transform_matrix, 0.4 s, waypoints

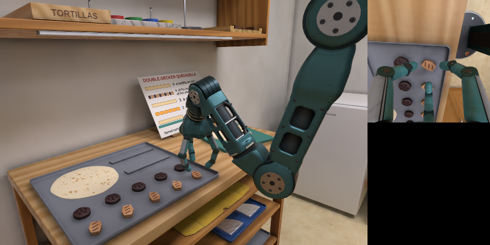R 402 -9 53, 0 -1 -100, -81 58 -1, 54, tips 0 -36 152, 30 18 152, -30 18 152. Base. Camera 13 546 384, 59 -76 -28, -79 -61 -3
matrix: -0.583 -0.813 0.002 0.402 -0.813 0.582 -0.008 -0.009 0.005 -0.006 -1.000 0.053; gripper: 0.054; thumb: 0.000 -0.036 0.152; index: 0.030 0.018 0.152; middle: -0.030 0.018 0.152
base: 0.000 0.000 0.000

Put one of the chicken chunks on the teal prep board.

matrix: -0.631 -0.776 -0.001 0.402 -0.776 0.631 0.002 -0.006 -0.001 0.002 -1.000 0.037; thumb: 0.000 -0.035 0.152; index: 0.030 0.018 0.153
